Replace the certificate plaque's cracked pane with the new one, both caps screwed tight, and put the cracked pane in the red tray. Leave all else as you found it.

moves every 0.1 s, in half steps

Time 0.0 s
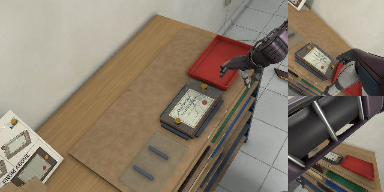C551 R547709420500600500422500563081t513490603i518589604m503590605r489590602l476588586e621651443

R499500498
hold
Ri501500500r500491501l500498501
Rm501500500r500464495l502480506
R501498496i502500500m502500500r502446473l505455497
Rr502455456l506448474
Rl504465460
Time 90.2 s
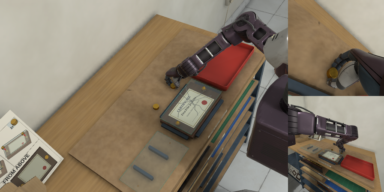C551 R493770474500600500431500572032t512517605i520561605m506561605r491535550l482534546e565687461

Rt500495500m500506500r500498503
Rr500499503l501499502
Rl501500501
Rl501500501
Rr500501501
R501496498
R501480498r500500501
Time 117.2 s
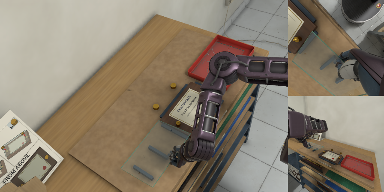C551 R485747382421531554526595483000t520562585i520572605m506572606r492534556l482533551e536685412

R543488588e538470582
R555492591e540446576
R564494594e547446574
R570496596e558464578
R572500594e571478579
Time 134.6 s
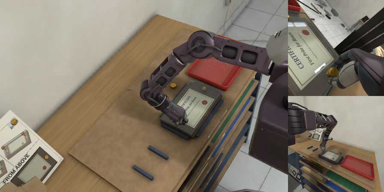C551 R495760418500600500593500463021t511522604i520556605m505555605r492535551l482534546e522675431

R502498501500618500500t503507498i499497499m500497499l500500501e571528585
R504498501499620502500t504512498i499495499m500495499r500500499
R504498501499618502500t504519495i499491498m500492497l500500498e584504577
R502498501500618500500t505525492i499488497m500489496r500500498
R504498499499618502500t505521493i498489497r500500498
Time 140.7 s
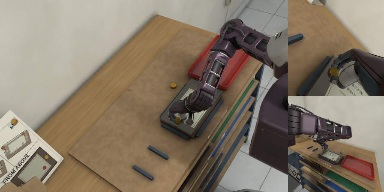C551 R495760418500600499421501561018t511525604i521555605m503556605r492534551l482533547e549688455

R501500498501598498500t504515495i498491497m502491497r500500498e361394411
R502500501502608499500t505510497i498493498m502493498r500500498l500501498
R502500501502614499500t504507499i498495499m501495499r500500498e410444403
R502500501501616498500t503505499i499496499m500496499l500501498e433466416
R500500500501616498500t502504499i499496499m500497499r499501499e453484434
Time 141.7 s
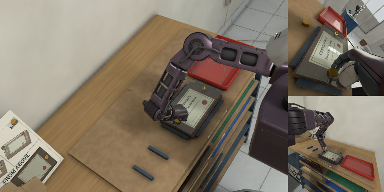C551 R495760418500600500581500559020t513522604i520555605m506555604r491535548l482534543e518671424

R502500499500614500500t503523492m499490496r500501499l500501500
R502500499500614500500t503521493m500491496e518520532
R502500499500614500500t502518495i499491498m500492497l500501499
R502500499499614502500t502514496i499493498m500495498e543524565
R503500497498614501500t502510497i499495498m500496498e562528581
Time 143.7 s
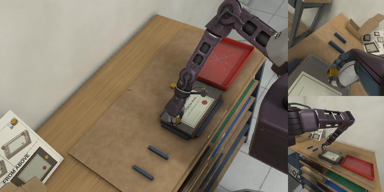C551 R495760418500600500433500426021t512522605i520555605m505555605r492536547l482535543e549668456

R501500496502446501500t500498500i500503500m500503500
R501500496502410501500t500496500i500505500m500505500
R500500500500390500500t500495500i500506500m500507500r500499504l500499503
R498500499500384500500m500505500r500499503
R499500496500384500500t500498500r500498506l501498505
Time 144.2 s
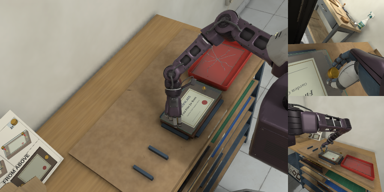C551 R495760419499600500501500400033t512517605i520561605m505562605r492535550l482535545e545679453

R499498496501384498500r500500503l500499503
R499498496502384499500r500500503l500500503
R499498496502386501500r500500502l500500501e423490429
R501500496502384501500l500500501e417456413
R499498498502386501500l500500501e423446408
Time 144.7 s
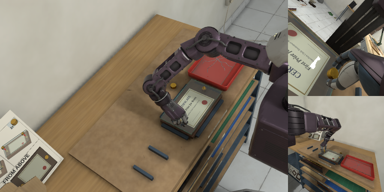C551 R495760418500600499586500448034t512516605i520562605m505563605r492534554l482534548e526679437

R499496498502384501500r500500501l500500501
R501498498502384499500r500500501
R502500501502384499500
R502500501502386501500e492482485
R501498498502386501500e506488508
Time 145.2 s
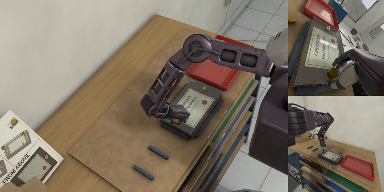C551 R495760418501600499588500547034t512516605i520562605m505563605r492534555l482534549e518671424

R501498498501386502500l500499501e509492517
R501498498499386502500e513486520
R499498496500386500500
R499500498502386501500e515472519
R501498498501386502500e523476530
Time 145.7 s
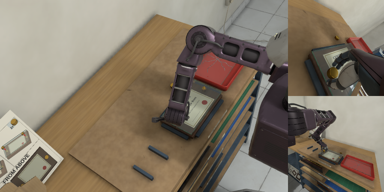C551 R495760418501600500506500600034t512516605i520562605m505563605r492534555l482533550e521666429

R502500499500386500500e541498558
R501500496498386499500e568522589
R501500498498388501500e584532596
R500500500499386502500e598528593
R500500500499384502500e607530584
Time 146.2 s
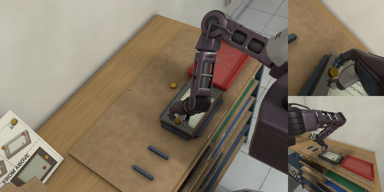C551 R495760418501600500425501566034t512516605i520562605m505563605r492534555l482533550e537670448

R500500500499386502500e606526571
R500498500499386502500e591518552
R499498502499392502500e560500530
R498498501498430501500
R496498501498474501500
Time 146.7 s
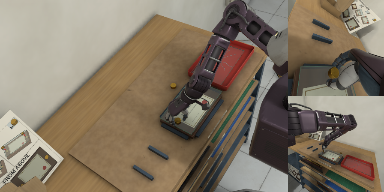C551 R495760418500600501404501471034t512516605i520562605m505563605r492534555l482533550e554672459

hold
hold
hold
hold
Rt500506500i500495500m500495500
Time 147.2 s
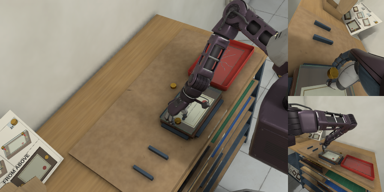C551 R495760418500600500405500470034t512516605i520562605m505563605r492534555l482533550e554671459

Re511512505
R499500498500502500500t500506500i500495500
R500498500500504500500t500501500i500499500m501500500
R499498498500510500500t501511497i499495499m500496499l501500499
R499500496500522500500t502524491i499489496m500489496r500500498l501500498e522534509
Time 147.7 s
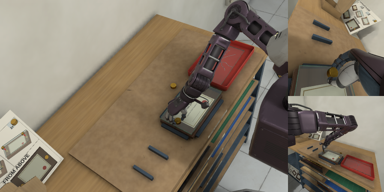C551 R495760418500600500404500472024t513521605i520557605m505558605r492534555l482533550e556674459

R499500496500556500500t503526490i498487496m499488496e535580508
R501500498502592501500t504527489i499487496m499488495r500500498l501500498
R500500500502610501500t505527489i498487496r500500498l501500498e484576483
R499500498500614500500m500487495r500500498e439534467
R499500496500606500500t503523491i498487496m500489496r500500498l500500498e404482457
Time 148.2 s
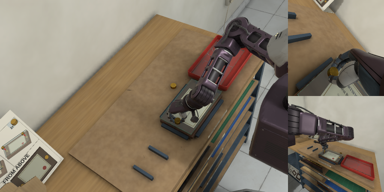C551 R495760418501600500407501536018t512525604i520556605m505556604r492534552l483533547e555690457

R499500496500596500500t503518493i498490497m500492497r500500498l500500498e371422435
R501500498502594499500t502512496i499493498m500495498r500500498e363394414
R500500500502604499500t503509498i498495499m500496499r500500498l500500498
R501500502502614499500t502508498r500500498
R502500501501616498500t502511498i499494499l500501499e431464415
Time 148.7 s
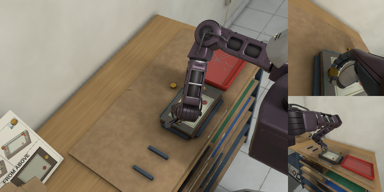C551 R495760418499600499481500598020t513524604i520556605m505556605r492534549l482533544e527673438

R502500501501614498500t502513496i499493498m500495498r499501498l500501499e448478428
R502500501501614498500t501515495i499493498e465496448
R502500501501614498500t501514496l500501499e479502465
R502500501501616498500t501515496m500496499r500501499e485506473
R502500499500614500500t502518494i499493498m500495498e489510482
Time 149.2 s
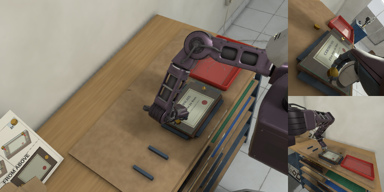C551 R494760418500600500566500575019t512523604i520555605m505555604r491535548l482534543e518670425

R502500499500614500500m500494498r500501499l500501500e495514494
R504500499498614499500e505514510
R502500499498612499500t503517495r500501500
R503500497500612500500
R503500497500614500500
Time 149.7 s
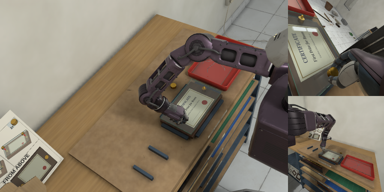C551 R494760418500600500599500483019t512524604i520555605m505556604r492536547l482535543e521674429

R503500497499614502500
R502500499499614502500t503515495m500495498
R503500497500612500500
R501500496500614500500
R501500496499614502500t503516495
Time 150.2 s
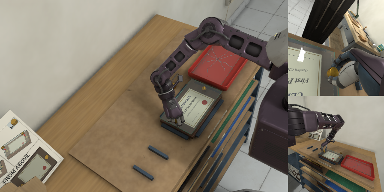C551 R495760418501600501528501404019t513524604i520555605m505556604r492536547l482535543e534673445

R501500496499614502500t503517495i498492498e599514575
R501498496499612502500e599520567
R501498498499614502500
R499498496499594502500m500494498
R499500496499552502500t502516495
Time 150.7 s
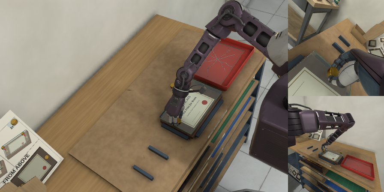C551 R495760418501600500436500423019t513524604i520556605m505556604r492536547l482535543e549669456

hold
hold
Rt502515496m500495499
Rt501512497i499494498m500496499
R501500498500494500500t501504499i500498499m500498499
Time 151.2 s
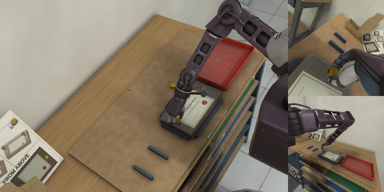C551 R495760418500600500431500428019t513524604i520556605m505556605r492536547l482535543e549667456

R501500498500482500500t500499500i500501500m500501500
R499500498502448501500t500497500i500503500m500503500
R499500496502412501500t500495500i500505500m500505500
R501500498500390500500t499494500i500505500m500506500r500500502l500500502
R501500498500384500500m500503500r500498505l500498504
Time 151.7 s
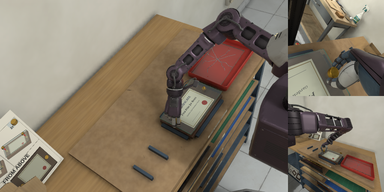C551 R495761419500600500489500401031t513518604i520561605m505562605r492536548l482535544e548677455

R499498496500386500500r500499503l500499503
R499498496501384498500t500499500r500498505l501498504
R499498496502384499500m500500501r500499504l501499503e423512436
R499500496502384501500r500499504e421488427
R501500496502384501500e417458413
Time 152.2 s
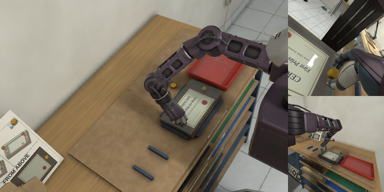C551 R495761418499600499579500439033t513516604i520562605m505562605r492534555l482533549e530681441

R501498498502386501500l500500501
R500498500504386499500
R500500500502384499500
R500498500502384501500e474474459
R502498499502384501500e492480485
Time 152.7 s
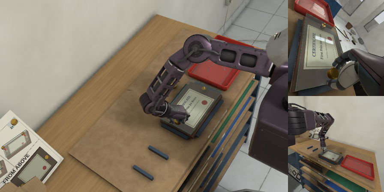C551 R495761418500600499594500535033t513516604i520562605m505562606r492534555l482533550e518672425

R502498499502384501500e501488502
R501498498502386501500e511490518
R499500498499386502500e513486520
R499498498499386502500
R501498498502386501500e512472516
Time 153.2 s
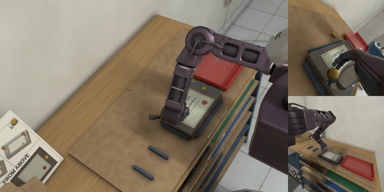C551 R495760418500600500518500598033t513516604i520562605m505562606r492534555l482533550e520668428

R501498498502386501500e521476527
R501500496500386500500e541498558
R501500496498386499500e563520583
R501500498498386501500e583530595
R500500500499386504500e596528593
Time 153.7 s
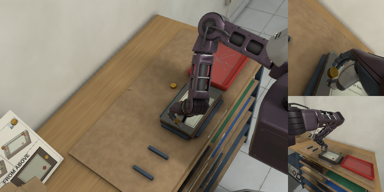C551 R495760418501600500433501574033t513516604i520562605m505562606r492534555l482533550e532668443

R500500500499386502500e606530585
R500498500499384502500e610528574
R500500500499386502500e589518551
R499498502499392502500e560502530
R498498501499428502500
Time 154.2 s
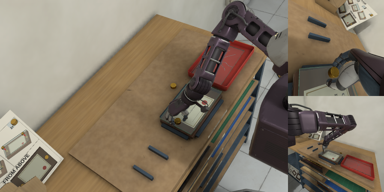C551 R495760418501600501403501476033t513516604i520562605m505562606r492534555l482533550e553673458

R496498501498470501500
hold
hold
hold
hold
